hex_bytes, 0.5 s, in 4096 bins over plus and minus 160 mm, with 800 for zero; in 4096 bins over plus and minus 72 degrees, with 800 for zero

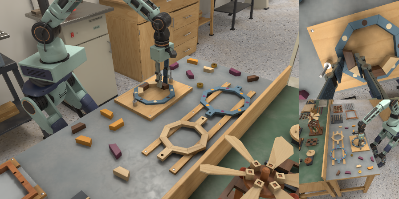R 27 609 1039, -1 100 -1, -67 -1 -74, 34. Base. Camera 662, -3 56 83, 100 5 0

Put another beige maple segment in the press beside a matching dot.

6166CC54B8028027A2B9B800800800
